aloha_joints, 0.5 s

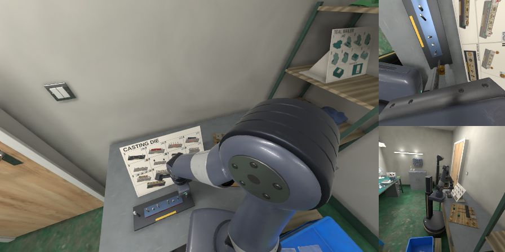R joints -55 21 121 -1 38 -64, 227 234 136, 1 -1 -100, 87 49 0, 18. Torso joints 537. Base. Head 9 45. Camera 21 167 765, 70 11 -71, 16 -99 0
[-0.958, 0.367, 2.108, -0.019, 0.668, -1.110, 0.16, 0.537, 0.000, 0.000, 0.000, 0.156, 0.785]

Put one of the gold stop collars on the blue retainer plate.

[-1.325, 0.531, 1.872, 0.001, 0.739, -0.749, 0.00, 0.536, 0.000, 0.000, 0.000, 0.157, 0.785]
